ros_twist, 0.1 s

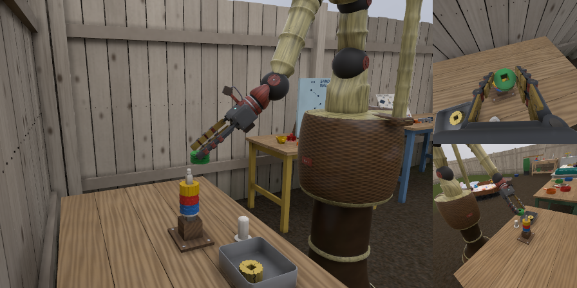R 685 162 259, 75 -13 -65, -18 -98 0, 53. Camera 937 979 474, -33 -92 -22, -94 34 0

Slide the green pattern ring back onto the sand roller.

twist: {linear: {x: 0.105, y: 0.053, z: -0.003}, angular: {x: 0.01, y: -0.03, z: 0.03}}
gripper: {position: 0.042}
